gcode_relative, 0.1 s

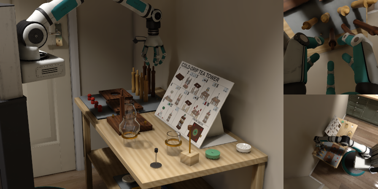R 734 -24 211, 0 -1 -100, 100 3 0, 58, tips 0 -37 146, 35 -12 147, 22 30 146, -22 30 146, -35 -11 147. Base. Camera -603 -1648 715, 58 75 -31, 79 -61 0

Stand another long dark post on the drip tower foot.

G91 G1 X1.2 Y0.7 Z-2.6 A0.0 B-0.1 C0.2 S58.1
